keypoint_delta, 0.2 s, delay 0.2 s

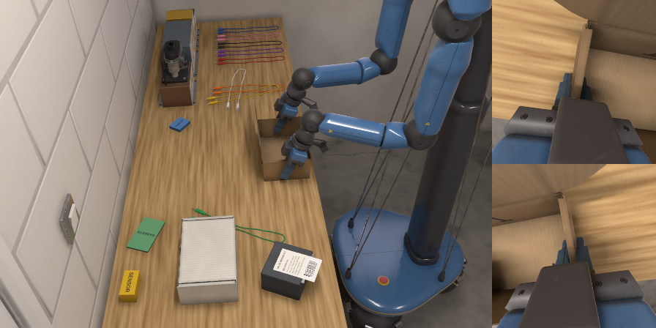R 60 1151 1482, -39 92 1, -5 -3 100, 13. L 73 1166 1251, -39 92 -5, -5 4 100, 14. Base. Camera 2056, -3 67 74, 100 5 0

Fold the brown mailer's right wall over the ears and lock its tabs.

R500519497499499511500498502 L499502502501500492501499501 B500500500
